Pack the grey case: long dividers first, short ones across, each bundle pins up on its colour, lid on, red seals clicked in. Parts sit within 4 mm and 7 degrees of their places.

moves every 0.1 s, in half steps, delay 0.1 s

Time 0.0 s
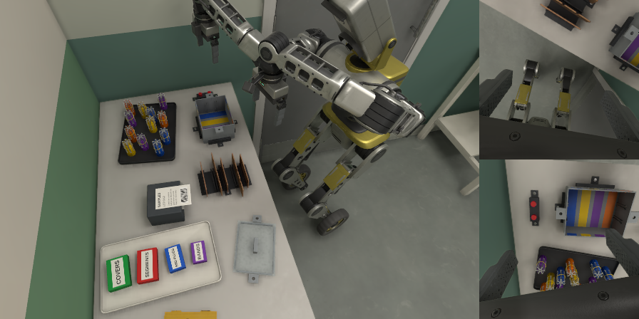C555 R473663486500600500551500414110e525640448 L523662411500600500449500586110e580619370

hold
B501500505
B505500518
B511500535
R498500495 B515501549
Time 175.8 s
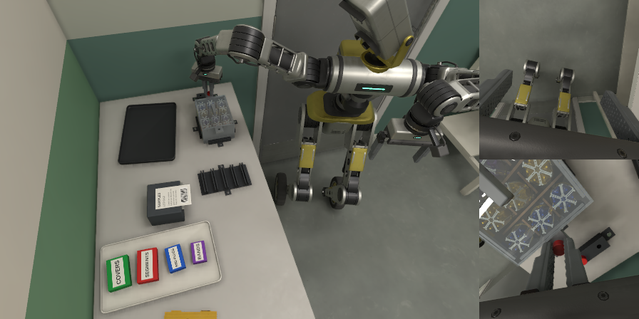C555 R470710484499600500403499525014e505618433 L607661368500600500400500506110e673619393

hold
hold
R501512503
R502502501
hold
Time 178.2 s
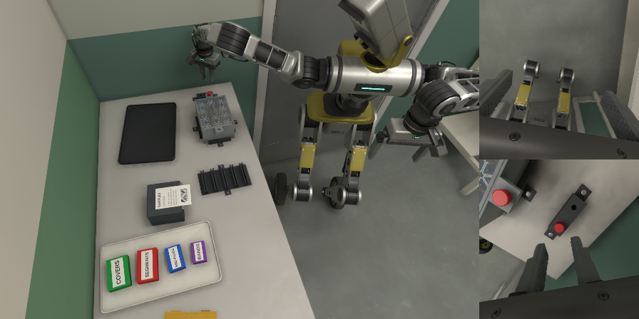C555 R468711505501600499410501543030e496624447 L607661369500600500400500506110e673619393

R500530500502500501500
R500514500
hold
hold
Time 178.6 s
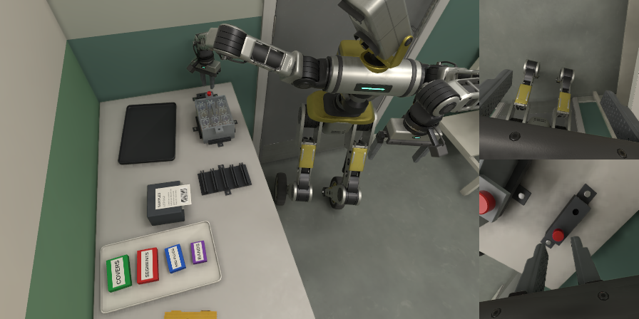C555 R468718505501600500410500543030e494627448 L607661368500600500400500506110e673619393

R501510498
R501522498
R501532498e489518504
R501536498499500502500e487526500
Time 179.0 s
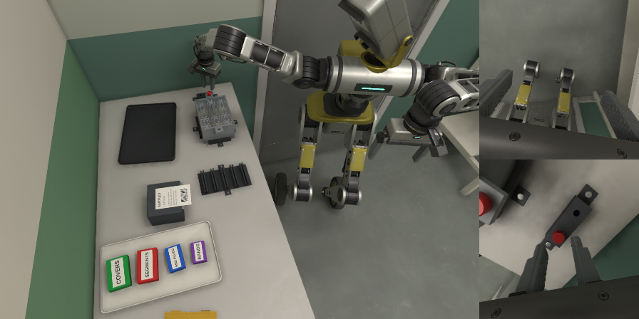C555 R468721505501600500410500543030e494628449 L607661368500600500400500506110e673619393

R500530500e487526498
R500522500e492518498
hold
R500502500
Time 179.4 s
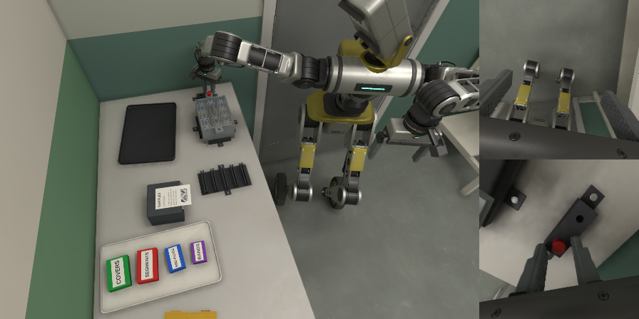C555 R468727505500600500410500543030e491633449 L607661368500600500400500506110e673619393

hold
hold
R500500500500500500470
hold
hold
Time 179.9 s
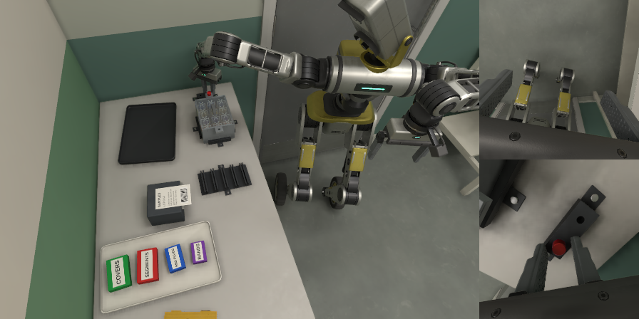C555 R468728505500600500410500543027e491633449 L607661368500600500400500506110e673619393

hold
R500498500
R500484500
R500462500
R500430500
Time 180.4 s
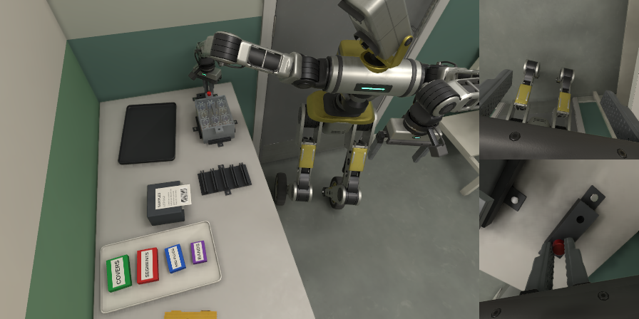C555 R468726505500600500410500543015e491632448 L607661369500600500400500506110e673619393

R502406496
R505400476
R510412452
R517442419
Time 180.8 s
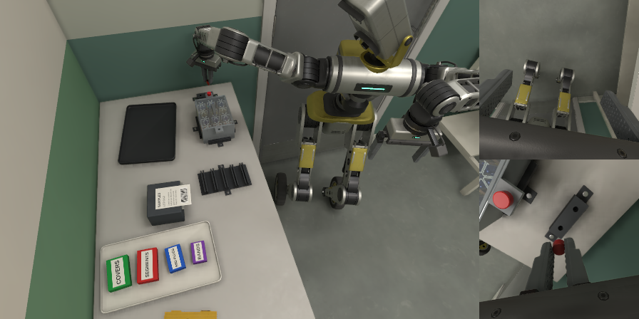C555 R469708503499600500410500543015e497625442 L607661369500600500400500506110e673619393

R523472393
R526490384
R526498379e570498412
R527502377
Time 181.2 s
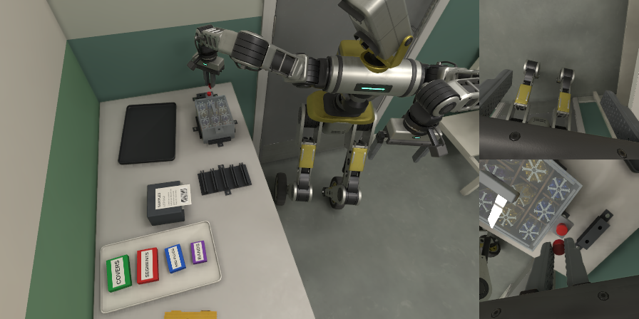C555 R473699482499600500410499543015e510618425 L607661368500600500400500506110e673619393

R527502377
R526500379
R525502385
R523510400
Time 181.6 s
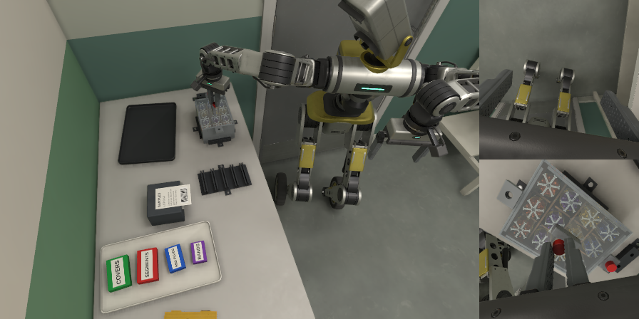C555 R479699455499600500410499543015e528620407 L607661368500600500400500506110e673619393

R518518422
R510524453
R503522479
R500514496
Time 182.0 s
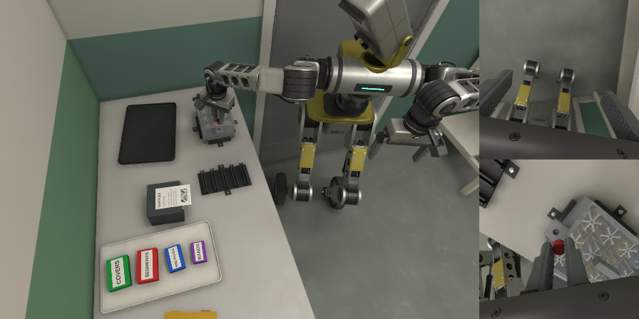C555 R483703438500600500410500543015e540624399 L607661368500600500400500506110e673619393

hold
hold
hold
R500508500501500498500
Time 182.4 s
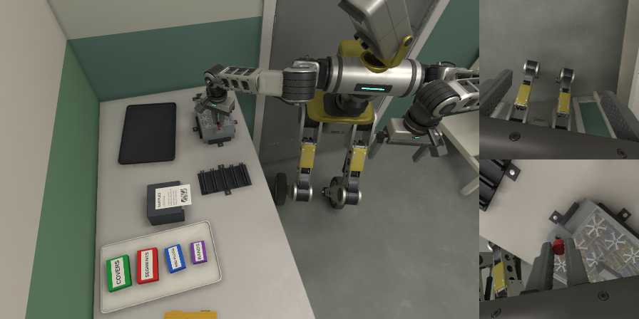C555 R483705437500600500410500543015e539625399 L607661368500600500400500506110e673619393

R500516500
R500520500
R500520500
R500520500
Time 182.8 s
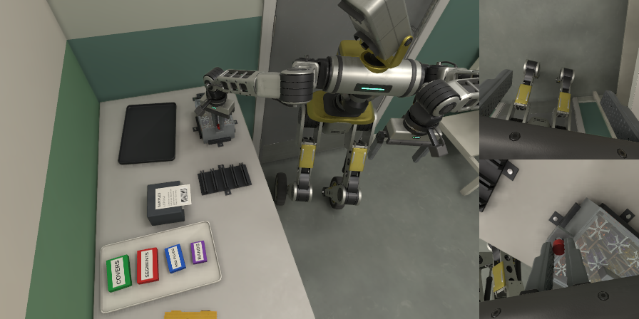C555 R483708437500600500410500543015e538626399 L607661368500600500400500506110e673619393

R502520501
R502520501
R502526501
hold
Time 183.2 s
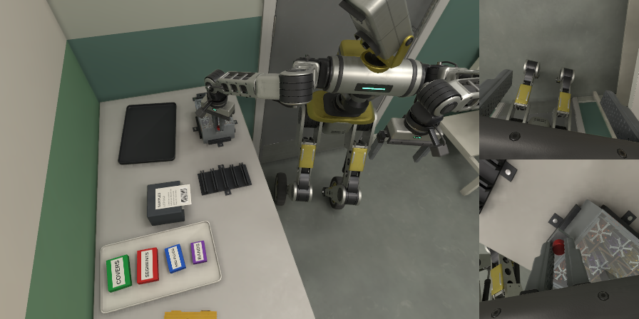C555 R483710437499600500410499543015e537626398 L607661369500600500400500506110e673619393

hold
R501512503
R501502503
R501500503
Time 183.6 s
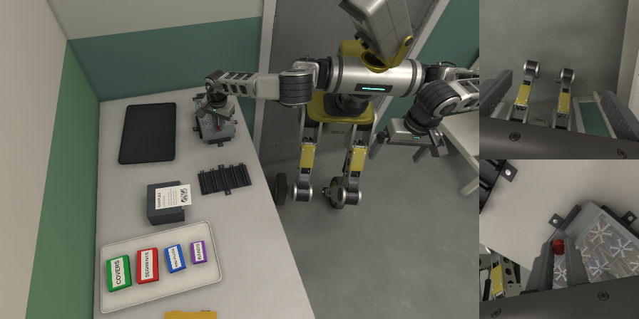C555 R483710437500600500410500543015e537627399 L607662368500600500400500506110e673619393

hold
hold
hold
R501500503502500501540
R501500503502500501540
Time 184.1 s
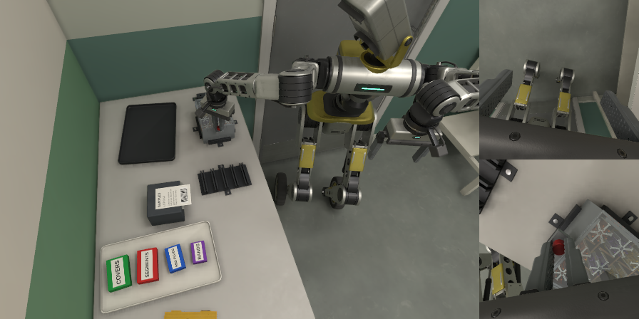C555 R483710437500600500410500543015e537626399 L607661368500600500400500506110e673619393

R501500503501500498540
R500500500501500498522
R500500500500500500500
hold
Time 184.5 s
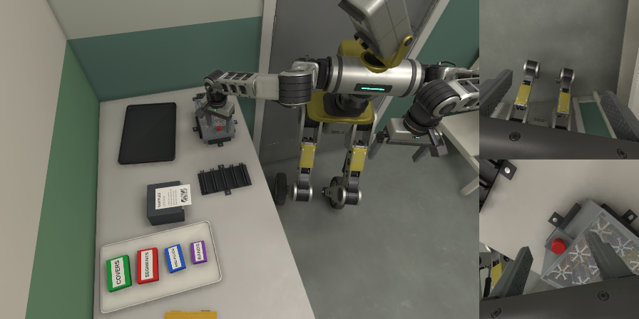C555 R483710437501600501410500543070e537627398 L607661369500600500400500506110e673619393

R500498500
R500484500
R499464497
R501432498
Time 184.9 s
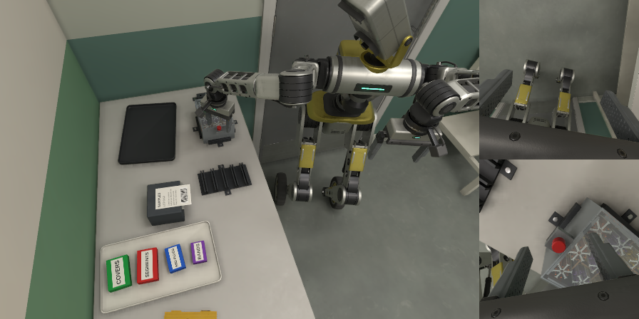C555 R483709437500600500410500543070e538626399 L607661368500600500400500506110e673619393

R500406500
R500404500
R500418500
R500442500
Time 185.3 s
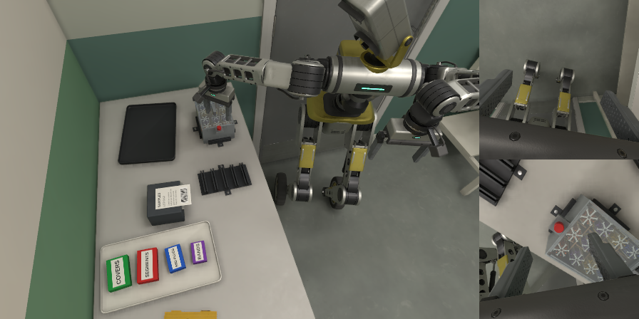C555 R483691437500600500410500543070e544620401 L607661369500600500400500506110e673619393

R500464500
R500484500
hold
R500500500
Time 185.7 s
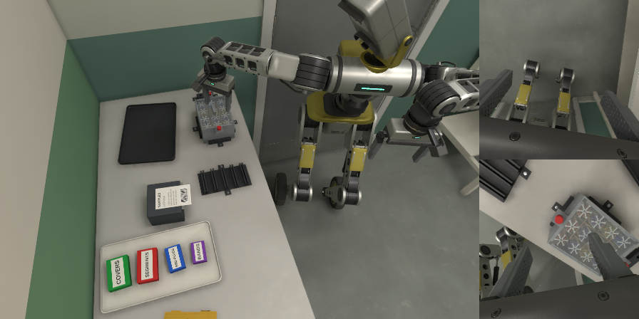C555 R483682437500600501410500543070e546618402 L607661369500600500400500506110e673619393

hold
hold
hold
hold
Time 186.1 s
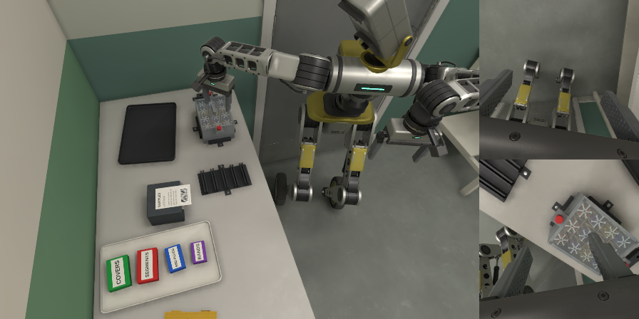C555 R483682437500600501410500543070e546618402 L607661368500600500400500506110e673619393

hold
hold
hold
hold
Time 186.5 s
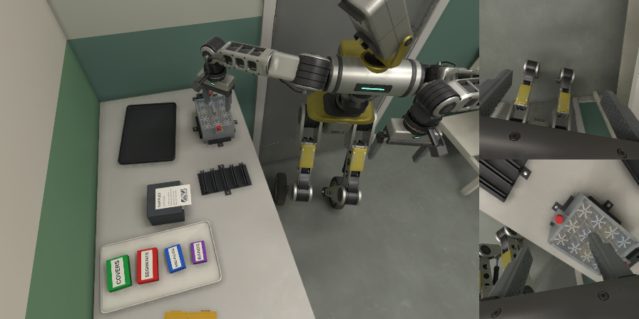C555 R483682437500600501410500543070e546618402 L607661368500600500400500506110e673619393

done
